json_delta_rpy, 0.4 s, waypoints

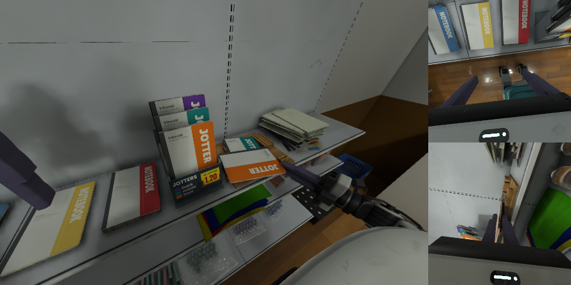R 352 -444 32, 96 28 0, 0 0 -100, 16. L 334 166 263, 0 0 -100, 0 -100 0, 128. Base. Head -28 36. Camera 147 -41 416, 71 -38 -59, -47 -88 0

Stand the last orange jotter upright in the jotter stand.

{"right": {"position": {"x": 2.3, "y": 5.4, "z": 0.1}, "grip": 0.00}, "left": {"position": {"x": -0.1, "y": -0.1, "z": 0.2}}, "base": {"forward": -0.1, "left": 0.0, "turn_left": 0.0}, "head": {"pan": 0.1, "tilt": 0.0}}
